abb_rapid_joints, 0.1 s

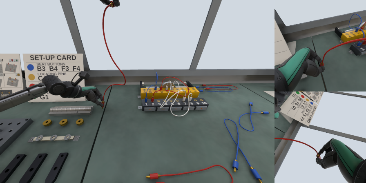R joints 138 14 -81 83 64 -74 -9, 586 55 479, 79 -38 -48, 45 89 4, 3, tips 15 34 124, 16 59 126, 6 44 64, -10 42 57, -22 41 52. L joints 86 62 -75 105 76 -51 56, 586 162 80, -6 -49 -87, -100 -2 8, 2, tips 15 -35 124, 16 -59 125, 6 -45 64, -10 -42 56, -22 -41 51. Torso joints 172. Base. Camera 190 -3 430, 82 -4 -58, -4 -100 1
T_ROB_R: MoveAbsJ [138.5,13.6,-80.8,82.8,64.3,-74.2,-8.6], vmax, fine, tool0;
T_ROB_R: g_MoveTo 2.8;
T_ROB_R: Set_thumb [15.0,34.0,124.2];
T_ROB_R: Set_index [15.7,59.1,126.0];
T_ROB_R: Set_middle [6.1,44.5,64.2];
T_ROB_R: Set_ring [-10.2,42.3,57.3];
T_ROB_R: Set_little [-21.6,41.5,51.9];
T_ROB_L: MoveAbsJ [85.8,62.1,-74.9,105.5,75.8,-50.7,56.3], vmax, fine, tool0;
T_ROB_L: g_MoveTo 1.9;
T_ROB_L: Set_thumb [14.9,-35.1,124.0];
T_ROB_L: Set_index [16.3,-59.3,125.2];
T_ROB_L: Set_middle [6.5,-44.7,63.7];
T_ROB_L: Set_ring [-9.7,-41.9,56.2];
T_ROB_L: Set_little [-21.8,-41.4,51.0];
Set_torso [171.6];
Set_base [0.0,0.0,0.0];

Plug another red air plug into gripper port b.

T_ROB_R: MoveAbsJ [133.4,16.2,-80.5,83.6,66.4,-77.3,0.7], vmax, fine, tool0;
T_ROB_R: g_MoveTo 0.0;
T_ROB_R: Set_thumb [16.2,41.9,122.4];
T_ROB_R: Set_index [16.8,51.5,123.7];
T_ROB_R: Set_middle [6.1,44.3,64.1];
T_ROB_R: Set_ring [-10.3,42.2,57.1];
T_ROB_R: Set_little [-21.2,41.5,52.0];
T_ROB_L: MoveAbsJ [91.9,60.7,-73.4,104.3,80.7,-55.4,56.3], vmax, fine, tool0;
T_ROB_L: g_MoveTo 0.2;
T_ROB_L: Set_thumb [17.9,-50.1,119.0];
T_ROB_L: Set_index [18.5,-45.7,120.8];
T_ROB_L: Set_middle [6.4,-44.7,63.5];
T_ROB_L: Set_ring [-10.7,-42.8,55.4];
T_ROB_L: Set_little [-21.5,-41.4,50.9];
Set_base [0.0,0.1,0.0];
